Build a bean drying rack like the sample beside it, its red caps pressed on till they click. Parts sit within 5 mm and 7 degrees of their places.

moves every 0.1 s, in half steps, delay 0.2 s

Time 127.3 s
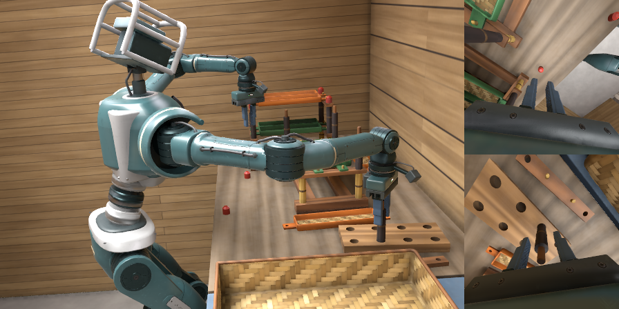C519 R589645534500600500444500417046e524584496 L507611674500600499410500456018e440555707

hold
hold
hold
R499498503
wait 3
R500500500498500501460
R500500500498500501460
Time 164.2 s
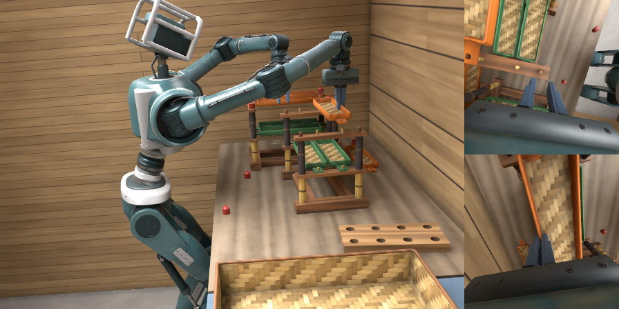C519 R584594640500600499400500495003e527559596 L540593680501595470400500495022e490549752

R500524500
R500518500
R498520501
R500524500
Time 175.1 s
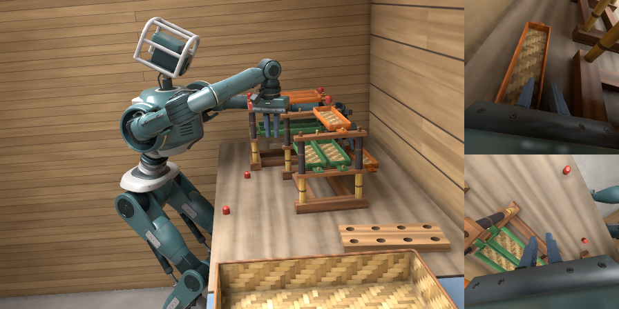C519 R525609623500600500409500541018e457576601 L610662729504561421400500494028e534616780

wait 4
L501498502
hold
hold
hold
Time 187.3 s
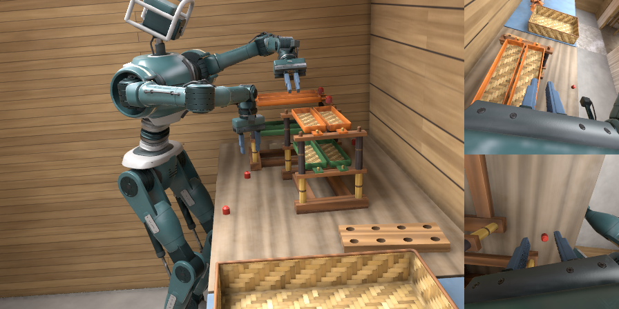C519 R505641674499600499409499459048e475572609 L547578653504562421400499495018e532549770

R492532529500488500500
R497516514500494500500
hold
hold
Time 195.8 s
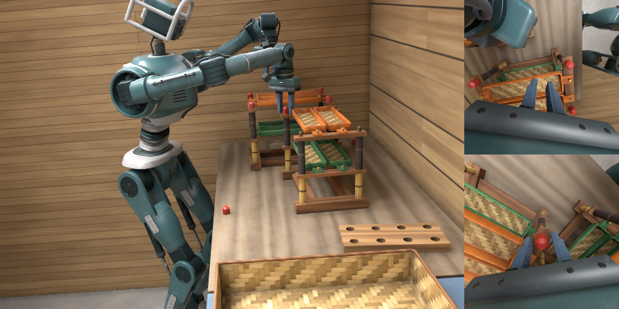C519 R541603675500600499426501567037e483553629 L531577706500600500409500542018e523535780

R500474500
R500466500
R500466500
R500480500
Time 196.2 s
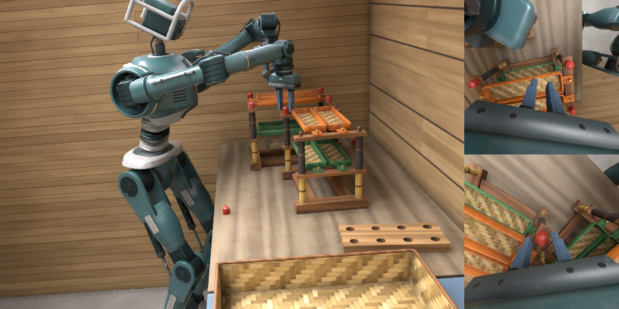C519 R542599675500600499426501567037e482552630 L531577706500600500409500542018e523535780

R500498500
hold
hold
hold
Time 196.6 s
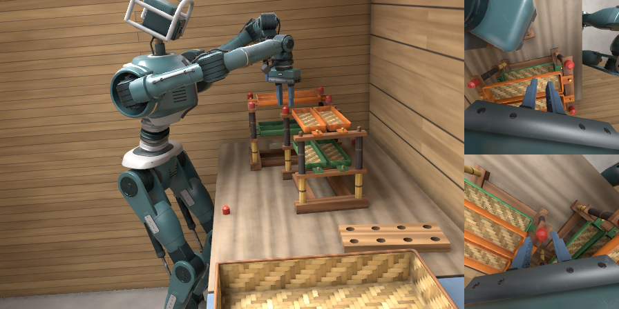C519 R542596675500600499425501567037e482550631 L531577706500600500409500542018e523535780

B499500495
B498499481
B496497463
B494496449
B493496444
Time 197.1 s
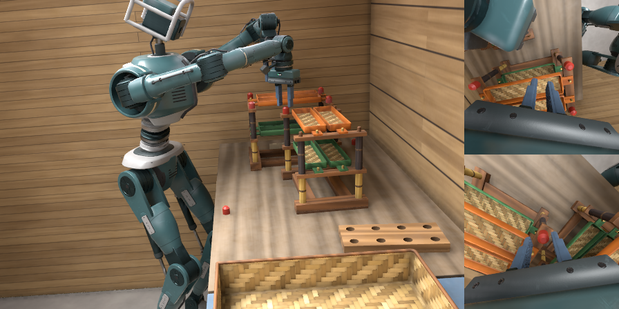C519 R540596671500600499428501570037e476550627 L530577703499600500411500545018e526535774

B493496448
B495497459
B497498477
hold
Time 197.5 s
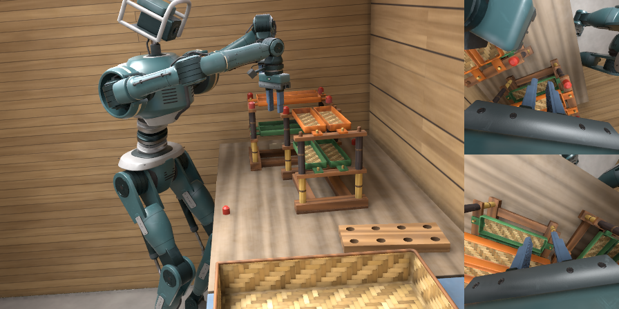C519 R528596652500600499440501580037e460550620 L524577685500600500419500559018e531535756

hold
hold
hold
hold
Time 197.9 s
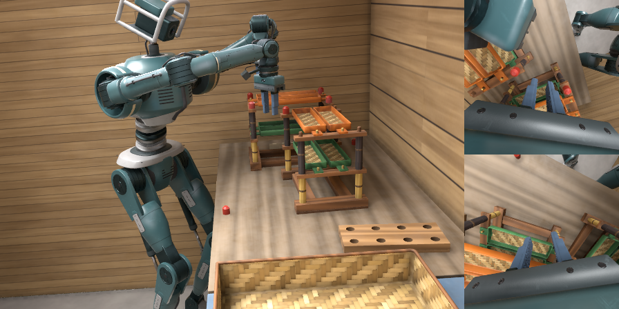C519 R526596650500600499442501582037e458550619 L523577682500600500421500561018e532535755

hold
hold
L521500510498492501530
L546500523497484502500
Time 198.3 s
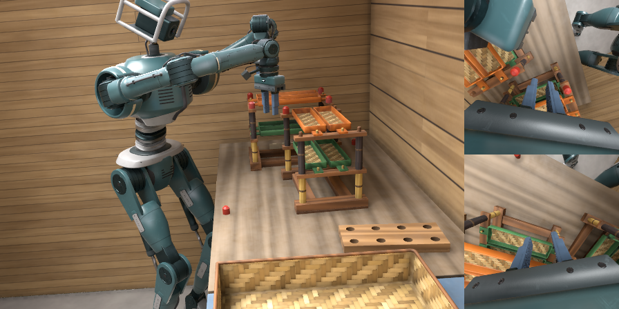C519 R526596649500600499442501582037e458550619 L523577682500600500421500561018e532535755

L577500539493474504500
L601500552492466505500
L612500557490462504500e496526557
L615500558490460504500e494520546
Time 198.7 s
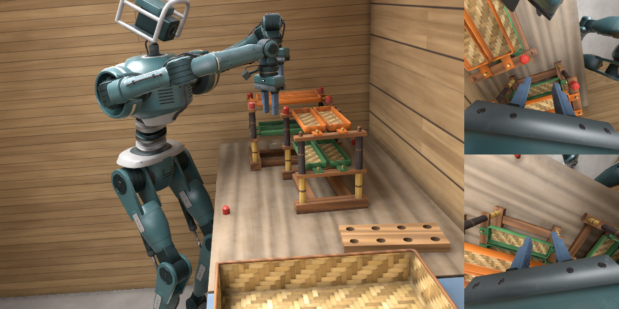C519 R526596649500600499442501582037e458550619 L539577690497600495411499545048e532540765

L615500558489460502500e495520536
L616500559489458502500e499520524
L617500558488458500500e501514513
L616500557490460499500e502510503
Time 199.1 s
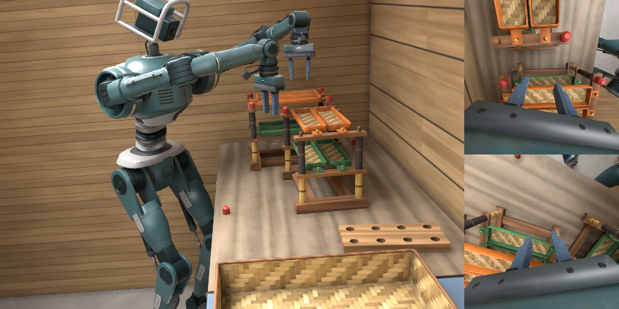C519 R526596649500600499442501582037e458550619 L564577703497599486401499515048e531545773

L616498557489460498500e504506495
L618498555489460498500e507502481
L618500555491460496500e510502467
L615502555491460494500e515498453
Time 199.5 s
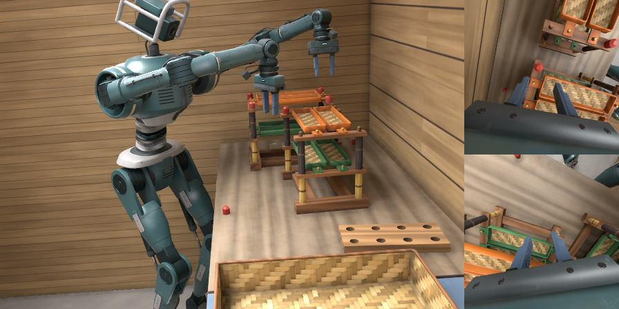C519 R526596649500600499442501582037e458550619 L590577716502597477401498484048e532546772

L606520558490458495500
L596544562489454493500
L571574564490454492500
L543600560490456492500
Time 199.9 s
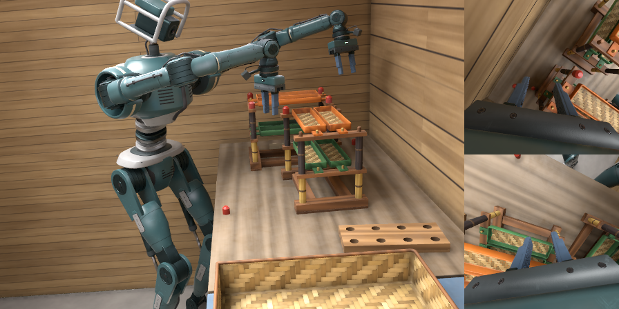C519 R526596649500600499442501582037e458550619 L613582729513595472412498453048e536549763

L525610558491458489500
L518612558491458489500e476546582
L514612560492460491500e474536564
L512612564493462493500
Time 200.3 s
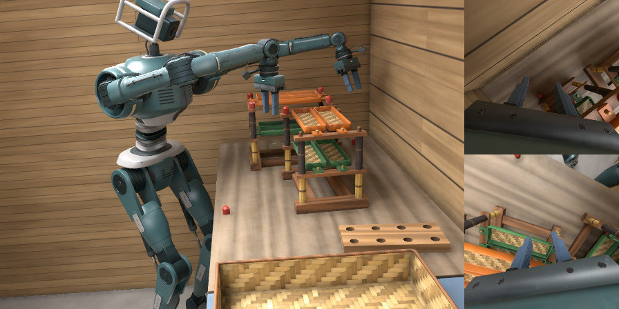C519 R526596650500600499442501582037e458550619 L620606743529592472432499427048e533560779

L512614561495462492500
L514616555495460489500
L511612547495462489500
L508602542496466490500
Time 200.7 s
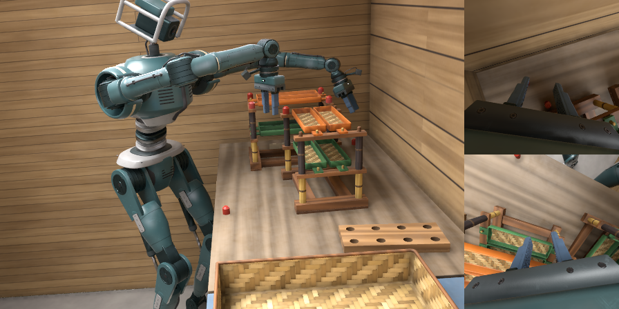C519 R526596649500600499442501582037e458550619 L623631756542588479457499410048e529568787

L506576532497474492500
L506548520498482494500e506510491
L504522510
L501506502500498500500
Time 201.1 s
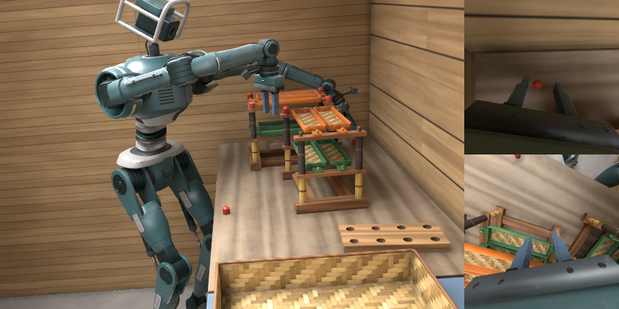C519 R526596649500600499442501582037e458550619 L624649764551585487477499403048e529573786

L500500500
hold
L500500500
L500514500
L500532500
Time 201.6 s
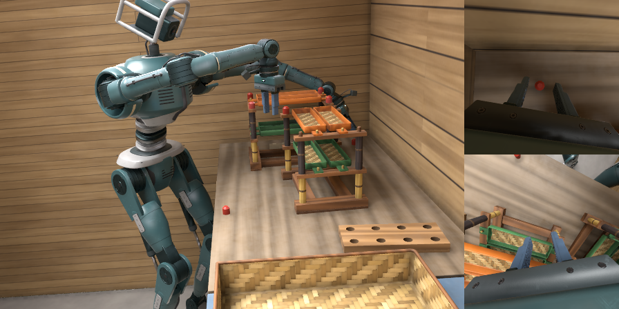C519 R526596649500600499442501582037e458550619 L625649764551585487478499403048e530573786

L502548499
L501556497
L500546500
L500530500
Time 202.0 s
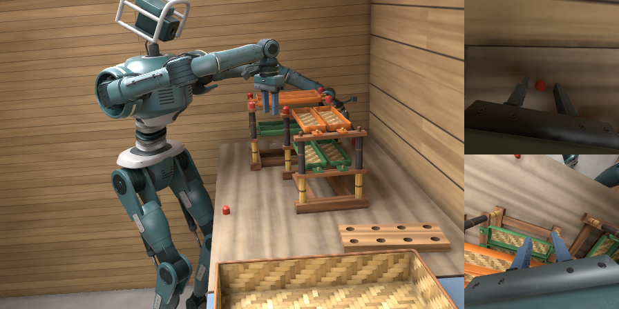C519 R526596649500600499442501582037e458550619 L625659764551585487478499403048e531578782

L500514500
hold
hold
L499500498500500500460
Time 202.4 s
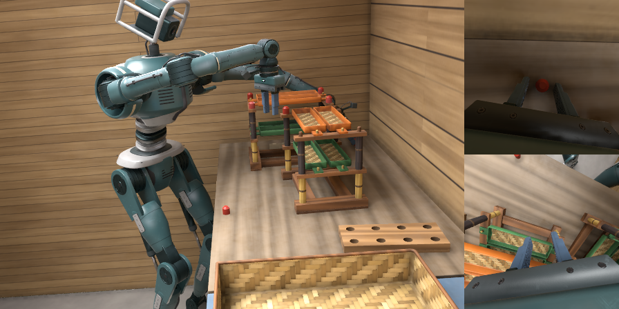C519 R526596649500600499442501582037e458550619 L625663764551585487478499403048e532581780

L500500500500500500460
L500500500500500500460
L500500500500500500467
hold
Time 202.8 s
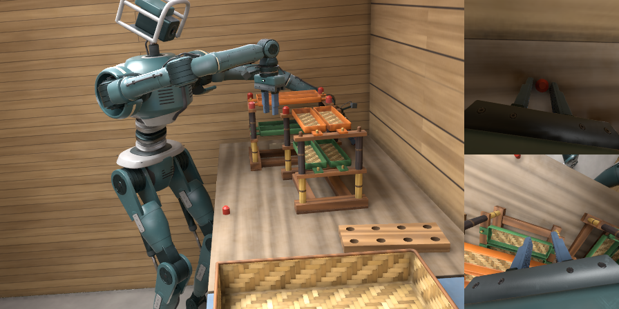C519 R526596649500600499442501582037e458550619 L625663764551585487478499403024e532581780

hold
L500498500
L500480500
L503456501
L512424500
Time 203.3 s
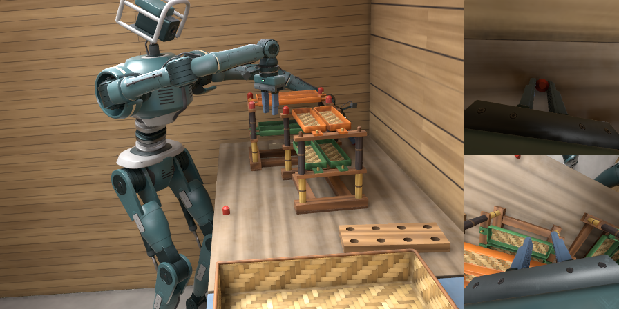C519 R526596649500600499442501582037e458550619 L625661764551585487478499403023e532580781

L523400492e500456504
L531386482
L535384473
L532386468500502500500
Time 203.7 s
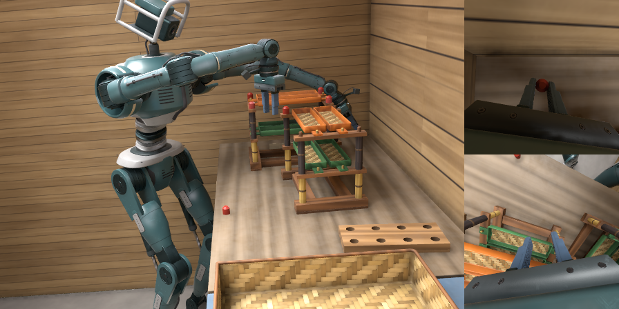C519 R526596649500600499442501582037e458549619 L629641762551585487477499403023e532571783

L529386463
L519390462
L510396463e507460474
L508394464502502499500e509452466
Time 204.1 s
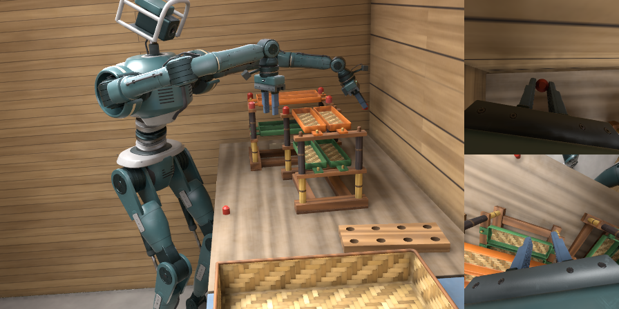C519 R526596649500600499442501582037e458549619 L635616754551585486476499403023e534564777

L510388460
L503392446500502500500
L493406429
L477434411
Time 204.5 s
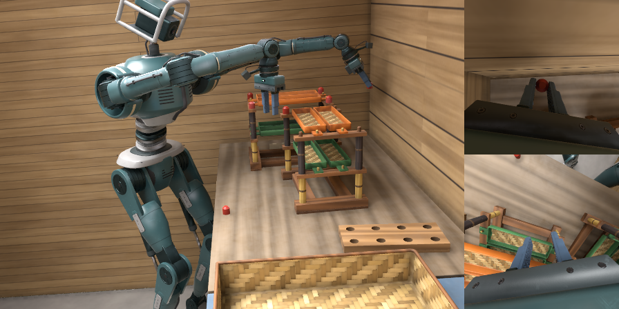C519 R526596649500600499442501582037e458550619 L637595746551585486475499403023e536556770

L462462396500502500500
L449484390e494476499
L442496390e495476496
L439500392e495480489
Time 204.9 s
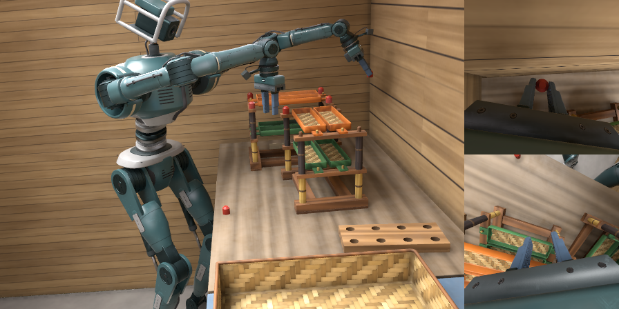C519 R526596649500600499442501582037e458550619 L630582726550585486474499403023e536549764

L437500393498502501500e499482479
L437502400e500482474
L443502413500502500500
L457500435
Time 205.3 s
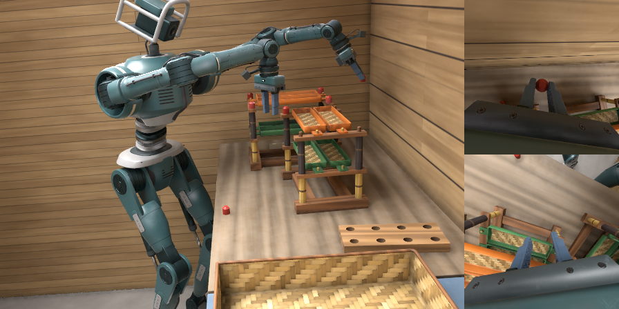C519 R526596649500600499442501582037e458550619 L616582702550585485473499404023e535544761

L473500458
L487502480
hold
hold
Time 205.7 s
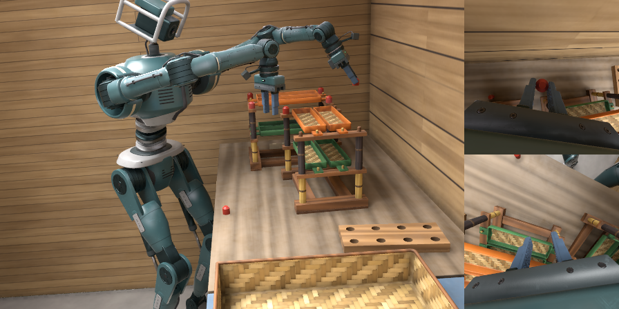C519 R526596649500600499442501582037e458550619 L608582689550585485473499404023e535542756

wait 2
B500500497
B499501487
B498502472
L499498498 B497503457
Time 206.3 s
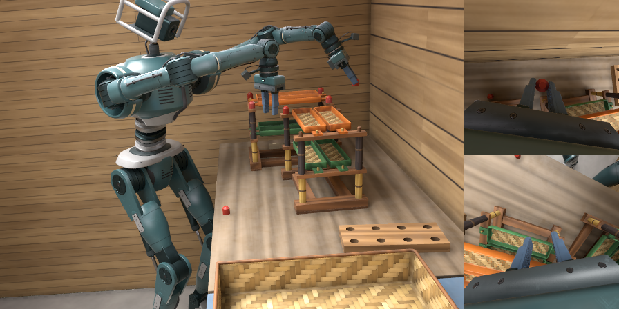C519 R526596649500600499443501582037e457550619 L608582688550585485472499404023e535542754

B496504446
B496505437
B496505432
B495505431
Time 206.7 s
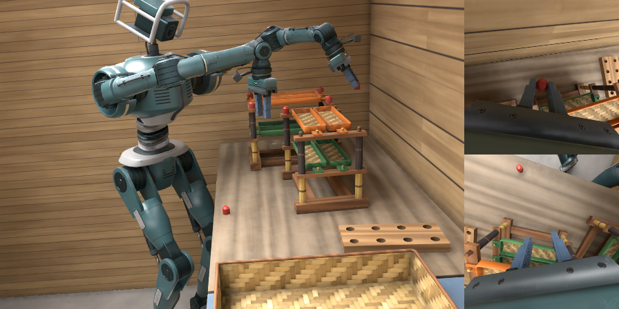C519 R516596636499600499455501589037e442550616 L603582663547585478459499409023e541542737

B495505434
B496504441
B497503451
B498502463
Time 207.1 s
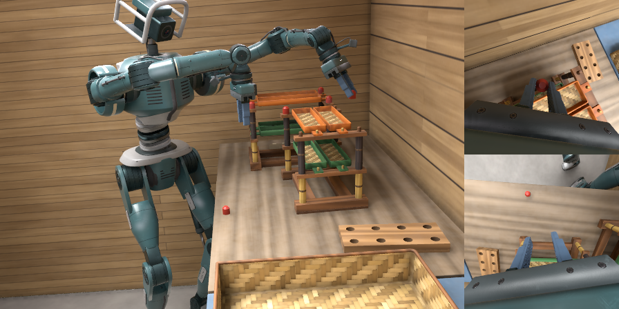C519 R499596620499600499474501597037e422550616 L589582629542585469441499419023e544542715

B499502478
hold
hold
hold
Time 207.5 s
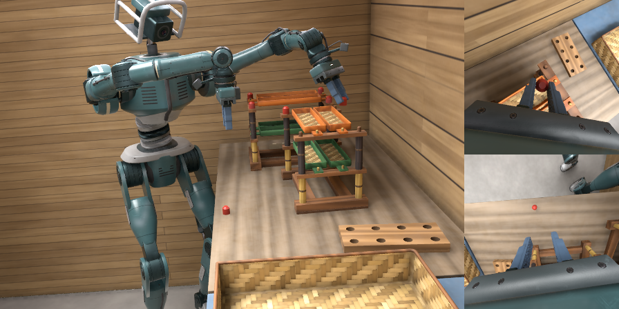C519 R489596614499600499484501599037e415550617 L580582614538585465433500426023e544542706

hold
L509512487
L523526473
L535540459
